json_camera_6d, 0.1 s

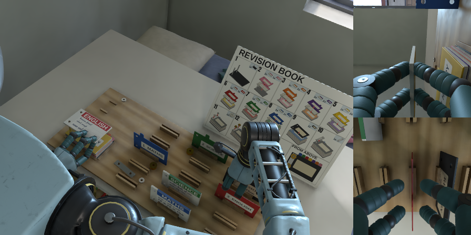R 160 183 884, -10 64 76, 53 -61 58, 17, tips 19 -16 131, 19 17 131, -19 17 131, -19 -16 131. L -261 62 970, 53 -62 58, -9 63 77, 0, tips 18 7 129, 19 -7 131, -19 -7 131, -19 8 130. Base. Camera 897, 9 -64 -77
{"right": {"position": [0.160, 0.183, 0.884], "rotation": [-0.839, -0.464, 0.283, 0.535, -0.613, 0.582], "gripper": 0.017, "thumb": [0.019, -0.016, 0.131], "index": [0.019, 0.017, 0.131], "middle": [-0.019, 0.017, 0.131], "ring": [-0.019, -0.016, 0.131]}, "left": {"position": [-0.261, 0.062, 0.970], "rotation": [0.842, 0.463, -0.278, -0.094, 0.633, 0.768], "gripper": 0.000, "thumb": [0.018, 0.007, 0.129], "index": [0.019, -0.007, 0.131], "middle": [-0.019, -0.007, 0.131], "ring": [-0.019, 0.008, 0.130]}, "base": [0.000, 0.000, 0.000]}

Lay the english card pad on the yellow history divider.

{"right": {"position": [0.159, 0.187, 0.889], "rotation": [-0.840, -0.464, 0.283, 0.535, -0.613, 0.581], "gripper": 0.017, "thumb": [0.019, -0.017, 0.131], "index": [0.019, 0.017, 0.131], "middle": [-0.019, 0.017, 0.131], "ring": [-0.019, -0.016, 0.131]}, "left": {"position": [-0.263, 0.063, 0.972], "rotation": [0.847, 0.454, -0.277, -0.096, 0.643, 0.760], "gripper": 0.000, "thumb": [0.018, -0.014, 0.117], "index": [0.019, 0.026, 0.106], "middle": [-0.019, 0.027, 0.105], "ring": [-0.019, -0.025, 0.107]}, "base": [0.000, 0.000, 0.000]}
